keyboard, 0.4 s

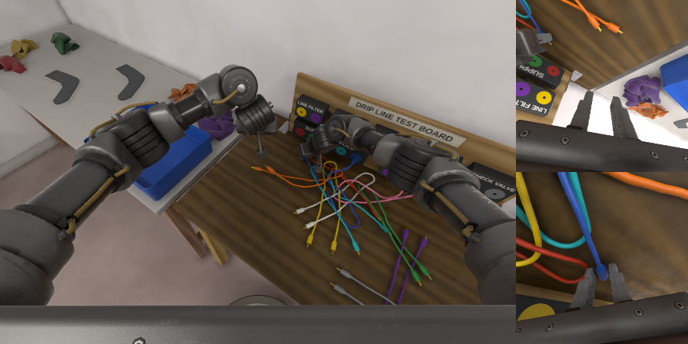R 198 704 591, -10 91 41, -97 1 -25, 22. L 2 504 527, 4 80 59, -100 0 7, 28. Base. Head 0 54. Camera 724, 0 81 59, 100 0 0

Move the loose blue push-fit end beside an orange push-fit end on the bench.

R> x22
